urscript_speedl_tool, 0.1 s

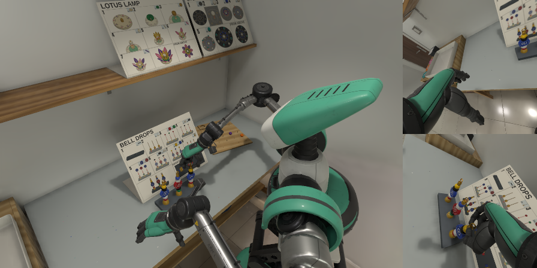R -49 749 817, -1 100 0, -100 -1 -8, 3, tips 18 34 106, 18 57 108, 7 45 63, -10 42 56, -22 42 51. L -111 652 411, 1 100 -1, 95 -1 -32, 96, tips 15 12 123, 21 -106 124, 4 -106 125, -13 -107 122, -28 -104 102. Base. Camera 883, 0 56 83, 100 0 0

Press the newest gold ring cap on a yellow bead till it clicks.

speedl(in_tool([0.000, 0.000, 0.000, -0.01, 0.00, 0.66]), a=5) # right
rq_move(255) # right
set_thumb([0.000, 0.000, 0.000]) # right
set_index([0.000, 0.000, 0.000]) # right
set_middle([0.000, 0.000, 0.000]) # right
set_ring([0.000, 0.000, 0.000]) # right
set_little([0.000, 0.000, 0.000]) # right
speedl(in_tool([0.000, 0.000, 0.000, 0.00, 0.00, 0.00]), a=5) # left
rq_move(0) # left
set_thumb([0.000, 0.000, 0.000]) # left
set_index([0.000, 0.000, 0.000]) # left
set_middle([0.000, 0.000, 0.000]) # left
set_ring([0.000, 0.000, 0.000]) # left
set_little([0.000, 0.000, 0.000]) # left
set_base([0.000, 0.000, 0.00])
